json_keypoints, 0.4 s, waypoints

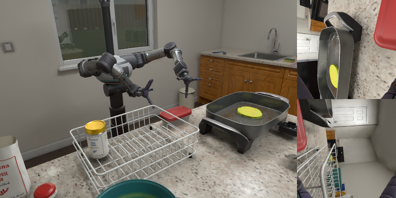R 439 19 168, 98 14 11, -11 2 99, 83, tips 0 -72 80, 8 72 80, -8 72 81. L 521 219 166, 82 -18 -55, -56 -6 -82, 83, tips 0 73 78, 8 -73 80, -8 -73 80. Camera 1235 -535 525, -78 51 -37, 56 83 -4
{"right": {"points": [321.3, 2.3, 155.1, 445.1, 18.1, 116.5, 433.8, 20.0, 219.1], "thumb": [0.0, -72.2, 79.5], "index": [7.6, 72.5, 80.3], "middle": [-7.6, 72.1, 80.8]}, "left": {"points": [422.4, 240.4, 231.5, 491.7, 215.9, 123.4, 549.7, 222.0, 208.6], "thumb": [0.0, 73.1, 78.4], "index": [7.6, -73.2, 79.5], "middle": [-7.6, -73.2, 79.5]}}

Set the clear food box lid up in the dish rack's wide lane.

{"right": {"points": [346.5, 1.7, 136.3, 470.2, 16.8, 97.2, 459.5, 18.2, 199.8], "thumb": [0.0, -72.7, 79.2], "index": [7.6, 73.5, 79.4], "middle": [-7.6, 72.6, 80.3]}, "left": {"points": [440.0, 236.5, 207.2, 509.1, 211.7, 99.1, 567.3, 218.5, 184.1], "thumb": [0.0, 73.4, 78.3], "index": [7.6, -73.1, 79.3], "middle": [-7.6, -73.1, 79.3]}}
